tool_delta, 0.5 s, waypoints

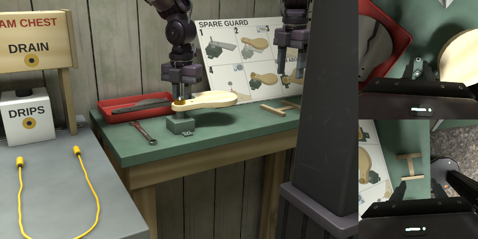R 319 202 923, 0 100 0, 42 0 -91, 64. L 4 288 888, 0 100 0, 87 0 -50, 23. Base. Camera 330, -1 35 94, 100 2 0

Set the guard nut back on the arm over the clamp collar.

R500500500500500500500 L500500518 B500500500
